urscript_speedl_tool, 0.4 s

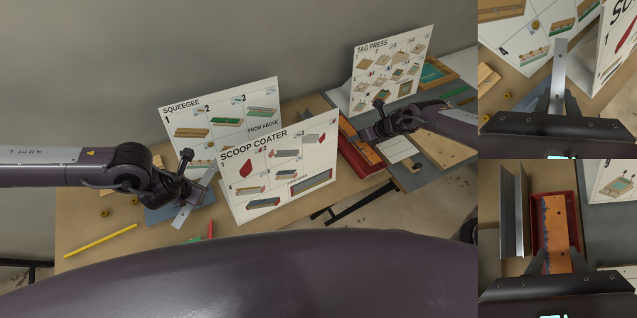R 475 676 489, -15 91 39, 92 -2 39, 50. L -122 582 231, 19 91 37, 89 0 -45, 27. Base. Head -8 60. Camera 1585, 0 87 50, 100 0 0

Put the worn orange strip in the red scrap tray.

speedl(in_tool([-0.040, -0.003, 0.088, 0.00, 0.00, 0.00]), a=5) # right
rq_move(171) # right
speedl(in_tool([0.000, 0.000, 0.000, 0.00, 0.00, 0.00]), a=5) # left
rq_move(219) # left
set_base([0.000, 0.000, 0.000])
set_head([0.00, 0.00])
